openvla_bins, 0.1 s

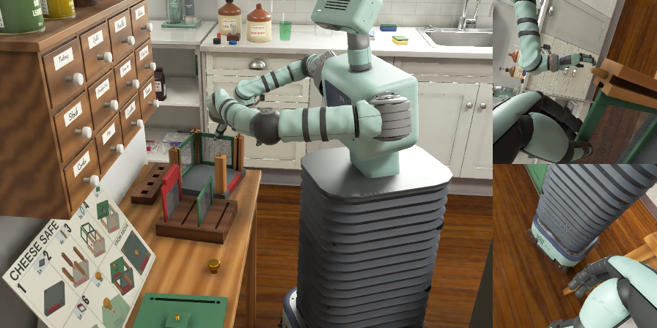R 43 -105 2056, 3 68 73, 34 68 -65, 43, tips 13 12 105, 18 67 105, 4 67 106. L -101 -96 1722, -35 74 57, -32 48 -82, 4, tips 13 -30 105, 19 -46 106, 4 -47 106. Base. Camera 1583, 0 -89 -45

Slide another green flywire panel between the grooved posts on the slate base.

128 128 128 128 128 128 137 128 128 128 128 128 128 128 128 128 128 128 128 128 128 128 24 128 129 128 128 128 128 128 127 128 128 128 128
